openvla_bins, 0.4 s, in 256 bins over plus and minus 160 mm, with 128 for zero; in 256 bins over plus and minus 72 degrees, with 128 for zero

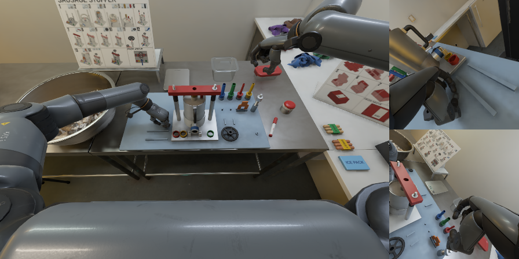R 245 -227 519, 0 52 85, -44 -77 47, 12, tips 17 26 108, 26 66 109, 6 44 74, -13 40 67. L -176 -23 770, 0 52 85, -98 -19 12, 5, tips 17 -29 108, 25 -58 109, 6 -44 68, -13 -40 60. Base. Head 0 58. Camera 655, 0 -52 -85

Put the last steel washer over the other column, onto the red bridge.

128 128 128 128 128 128 32 128 128 128 128 128 128 128 128 128 128 128 128 128 119 112 128 128 128 0 129 127 128 128 128 128 128 128 127 128 128 128 128 128 128 128 128
